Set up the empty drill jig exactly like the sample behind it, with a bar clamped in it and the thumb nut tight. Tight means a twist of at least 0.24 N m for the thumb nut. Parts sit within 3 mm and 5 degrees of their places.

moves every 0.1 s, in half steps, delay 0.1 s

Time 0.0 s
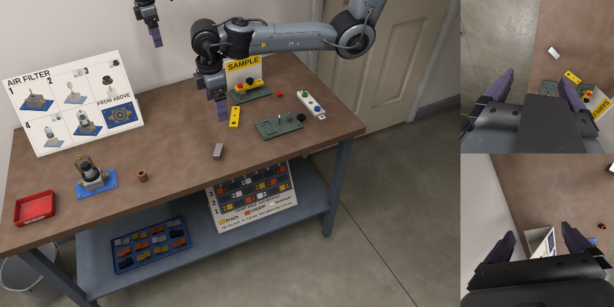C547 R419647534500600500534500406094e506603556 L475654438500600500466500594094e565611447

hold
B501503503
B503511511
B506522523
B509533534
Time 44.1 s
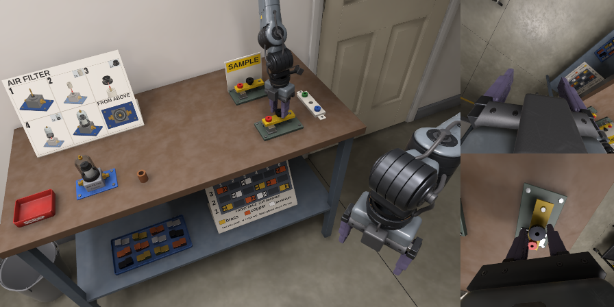C547 R525705488500600500579500438039e516574536 L550654324500600500423500564094e622611377

R500500500500390500500
R500500500500390500500
R502500500500390500500
R502500500500390500500
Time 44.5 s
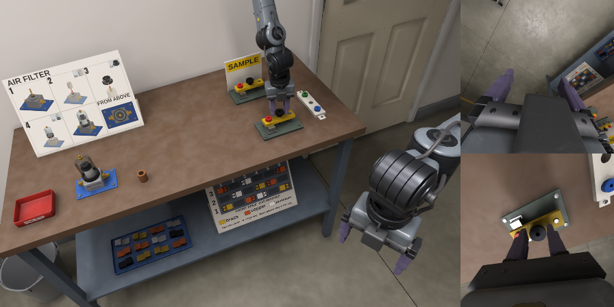C547 R525705488500600500598500518039e507573532 L550654324500600500423500564094e622611377

R500500500500390500500
R500500500500390500500
R500500500500390500500
R500500500500390500500
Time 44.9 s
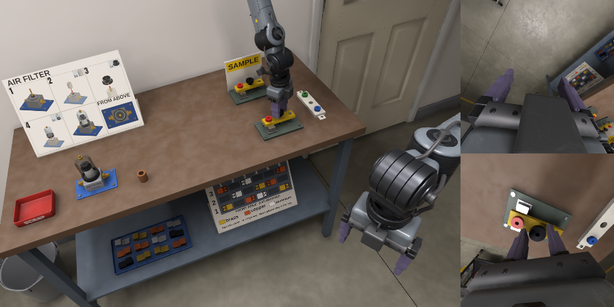C547 R526705488500600500551500586039e501572528 L550654324500600500423500564094e622611377

R500500498500390500500
R500500500500390500500
R500500500500390500500
R500500500500390500500
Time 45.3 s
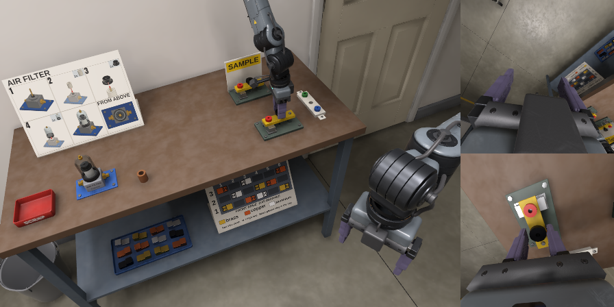C547 R525705488500600500470500595039e497572524 L550654324500600500423500564094e622611377

R500500500498390500500
R500498500498390500500
R500500500500416500461
R500500498500460500500
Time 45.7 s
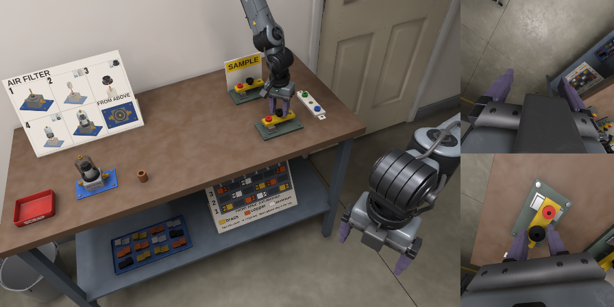C547 R525705488500600500409500541039e494572521 L550654324500600500423500564094e622611377

hold
hold
hold
hold
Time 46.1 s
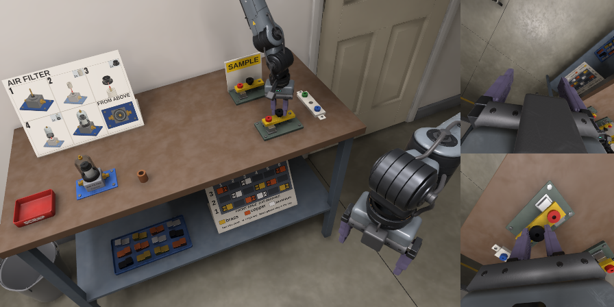C547 R525705487500600500403500524029e493572521 L550654324500600500423500564094e622611377

R500500500500526500500
R500500500500574500500
R500500500500606500500
R500500500500616500500
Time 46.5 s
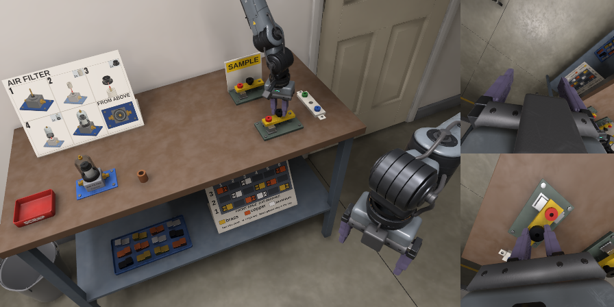C547 R525705487500600500412500548029e494572522 L550654324500600500423500564094e622611377

R500500500500616500500
R502500500500616500500
R502500500500616498500
R502500500500616498500
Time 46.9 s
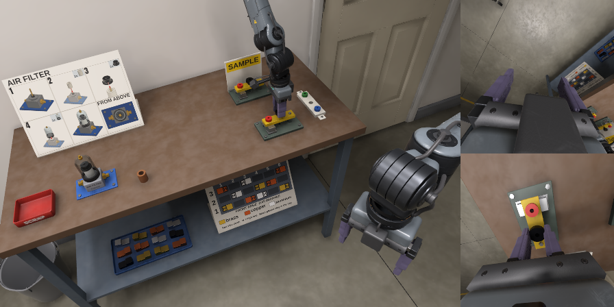C547 R525705488500600500482500598029e498572525 L550654324500600500423500564094e622611377

R502500498500616498500
R502500498500616498500
R502500498500616498500
R500500498500616498500
